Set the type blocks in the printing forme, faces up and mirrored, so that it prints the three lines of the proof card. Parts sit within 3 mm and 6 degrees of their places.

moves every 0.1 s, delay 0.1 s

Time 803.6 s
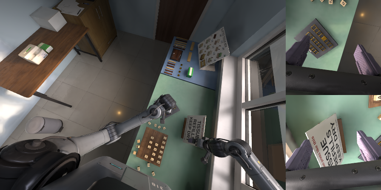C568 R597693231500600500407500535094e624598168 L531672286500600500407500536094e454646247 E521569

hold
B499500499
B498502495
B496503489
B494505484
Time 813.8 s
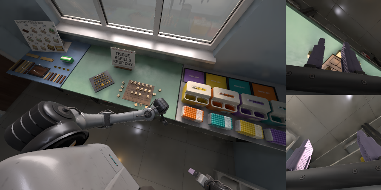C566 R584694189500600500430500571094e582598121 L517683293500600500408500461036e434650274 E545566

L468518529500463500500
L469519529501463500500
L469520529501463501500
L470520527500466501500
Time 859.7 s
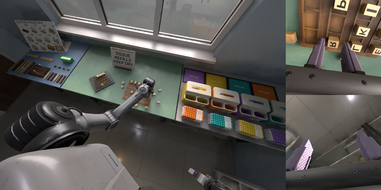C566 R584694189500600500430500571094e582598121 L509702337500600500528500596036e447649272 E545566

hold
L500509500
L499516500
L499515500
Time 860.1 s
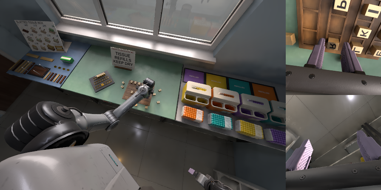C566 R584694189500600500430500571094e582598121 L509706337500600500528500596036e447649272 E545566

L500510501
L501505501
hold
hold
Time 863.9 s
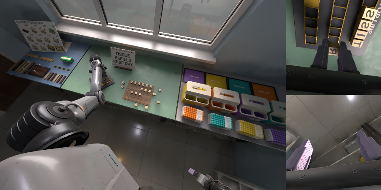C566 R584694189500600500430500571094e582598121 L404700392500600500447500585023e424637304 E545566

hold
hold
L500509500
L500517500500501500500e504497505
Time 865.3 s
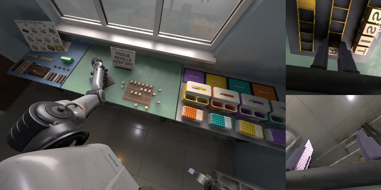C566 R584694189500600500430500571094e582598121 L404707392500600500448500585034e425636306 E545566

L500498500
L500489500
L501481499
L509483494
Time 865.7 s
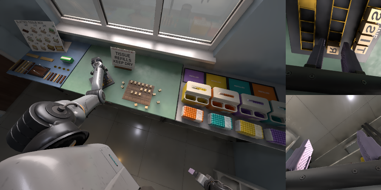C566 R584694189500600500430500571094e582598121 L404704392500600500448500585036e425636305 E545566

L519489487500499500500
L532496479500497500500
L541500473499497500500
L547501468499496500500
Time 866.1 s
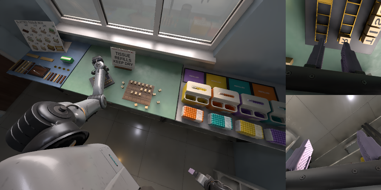C566 R584694189500600500430500571094e582598121 L415700385500600501446499584036e429643294 E545566

L551501467500496500500
L549501468500496499500
L545501470500496499500
L536501477
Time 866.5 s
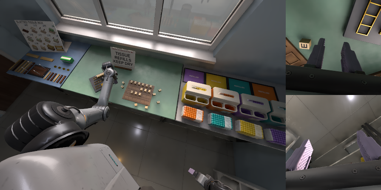C566 R584694189500600500430500571094e582598121 L436700370500600501440499580036e432649280 E545566

L526503483499498500500
L514504491
L506505496
L502504498
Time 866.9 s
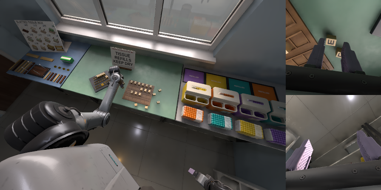C566 R584694189500600500430500571094e582598121 L446701364500600500438500579036e433650276 E545566

hold
hold
hold
L500512500
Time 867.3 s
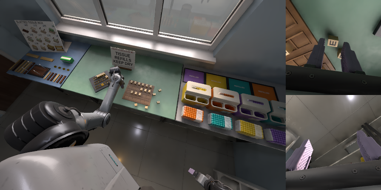C566 R584694189500600500430500571094e582598121 L446702364500600500438500579036e433650276 E545566

L500523500
L501521499
L500512500
hold
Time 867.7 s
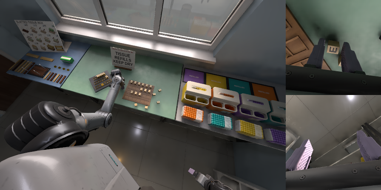C566 R584694189500600500430500571094e582598121 L446710364500600500438500579036e436650275 E545566

L500501500
L500500500500500500464
hold
hold
hold
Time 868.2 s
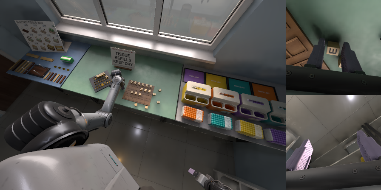C566 R584694189500600500430500571094e582598121 L446710364500600500438500579036e436650275 E545566

hold
hold
hold
hold
L500489500
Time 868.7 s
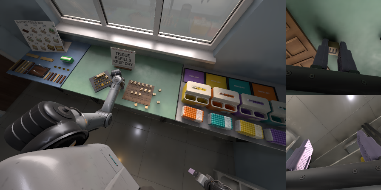C566 R584694189500600500430500571094e582598121 L446710364500600500438500579023e436650275 E545566

L500478500
L500477500
L499482501
L493486504
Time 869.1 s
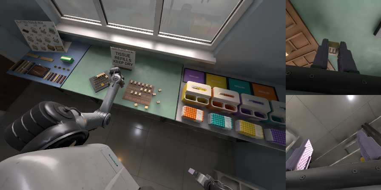C566 R584694189500600500430500571094e582598121 L446701364500600500438500579023e433650276 E545566

L484490509500501500500
L473495515500502500500
L464499519500502500500
L459499522500503500500
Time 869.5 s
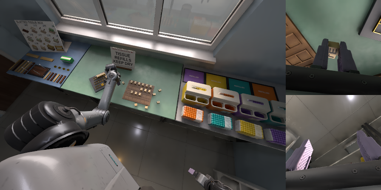C566 R584694189500600500430500571094e582598121 L432699371500600500441500581023e431648281 E545566

L456500524500503500500
L454500525501503500500
L455499524501503501500
L458499522500502501500
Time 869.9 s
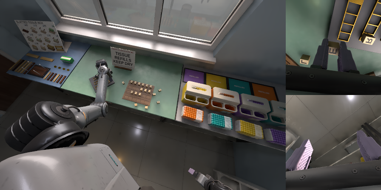C566 R584694189500600500430500571094e582598121 L415699381500600500444500583023e428644292 E545566

L461500520500502500500
L469501516501502500500
L478502512
L488504507500501501500
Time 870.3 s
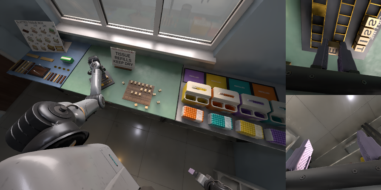C566 R584694189500600500430500571094e582598121 L401699388500600500446500584023e424639301 E545566

L495505503
L498503501
hold
hold
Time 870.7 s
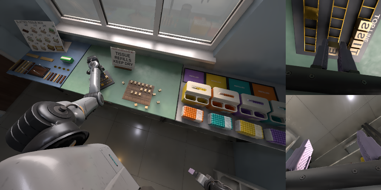C566 R584694189500600500430500571094e582598121 L399700389500600500447500585023e423638302 E545566

L500509500
L500518500
L501517500
L500511500e504498504
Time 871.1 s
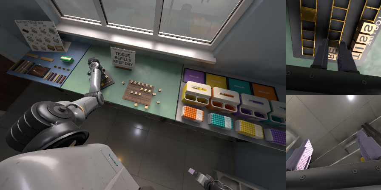C566 R584694189500600500430500571094e582598121 L399707389500600500447500585023e423637303 E545566

L500506500
hold
hold
L500501500500500500513
hold
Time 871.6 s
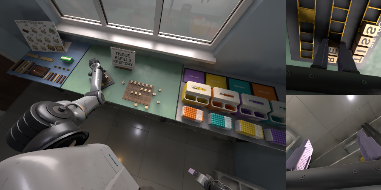C566 R584694189500600500430500571094e582598121 L400707389500600500447500585023e424637304 E545566

hold
hold
L500498500
L500489500
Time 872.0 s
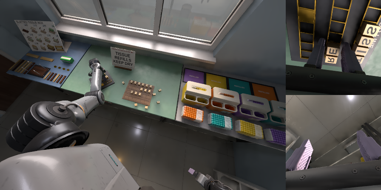C566 R584694189500600500430500571094e582598121 L400707389500600500447500585036e424637304 E545566

L502480500
L511482498501497500500
L522489494502494500500
L536496490502491500500
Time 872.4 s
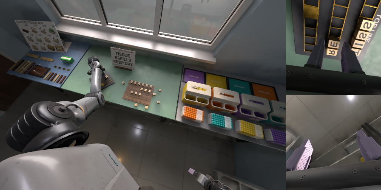C566 R584694190500600500430500571094e582598121 L403700388500600501444499583036e426640300 E545566

L548499487502488500500
L555501485502486499500
L559501483502486499500
L560500482502486498500
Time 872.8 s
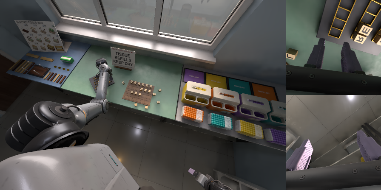C566 R584694189500600500430500571094e582598121 L424700382500600505430496571036e433645290 E545566

L560500482501485498500
L559500481501485498500
L559500480500486498500
L560501479499486497500
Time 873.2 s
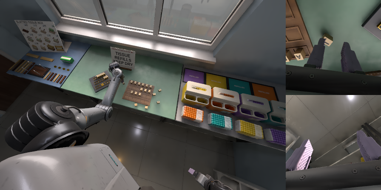C566 R584694189500600500430500571094e582598121 L451700374501600507415497553036e438647283 E545566

L560500480500486497500
L559500479499486498500
L559500477498486498500
L558500477498486498500e521496505
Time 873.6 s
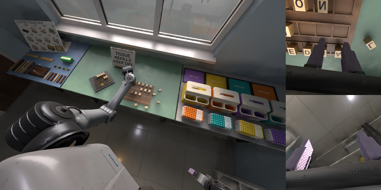C566 R584694189500600500430500571094e582598121 L478700364502600506406500533036e444647282 E545566

L558500476498486499500e525494506
L558500475498485499500e528492505
L557500475497485500500e532490503
L553500476497486500500e534488502
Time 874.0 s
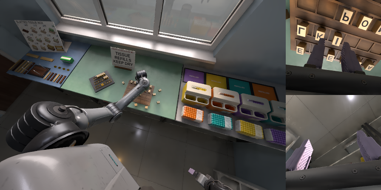C566 R584694189500600500430500571094e582598121 L503700353502600504401502511036e456644284 E545566

L548500478498488501500
L539501482498490501500
L527502487498493501500
L515504492499496500500
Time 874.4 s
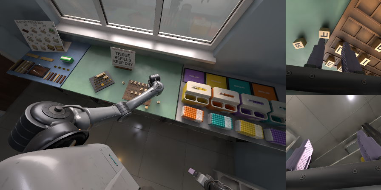C566 R584694189500600500430500571094e582598121 L523700344500600501400500493036e470638284 E545566

L507505496500498500500
L502504498
hold
hold
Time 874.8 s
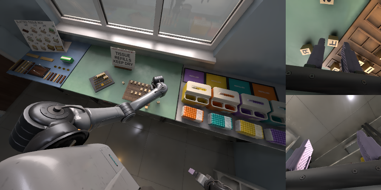C566 R584694189500600500430500571094e582598121 L526702342500600500400500490036e472638282 E545566

hold
L499511500500499500500
L499520500
L500518499
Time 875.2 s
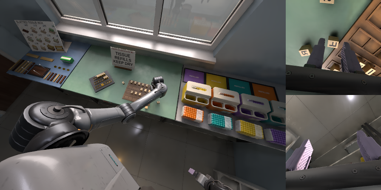C566 R584694189500600500430500571094e582598121 L526706342500600500401500489036e474637280 E545566

L501511500
L501505500
L500502500
hold
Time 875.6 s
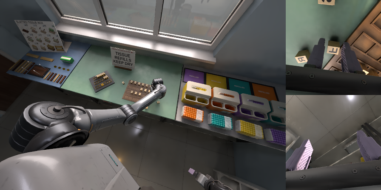C566 R584694189500600500430500571094e582598121 L526709342500600500401500489036e475637279 E545566

L499500500500500500464
hold
L500500500
hold
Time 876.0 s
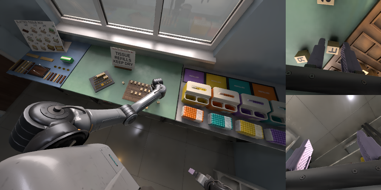C566 R584694189500600500430500571094e582598121 L526709342500600500401500489023e475637279 E545566

hold
hold
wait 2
L500488500
L500477500
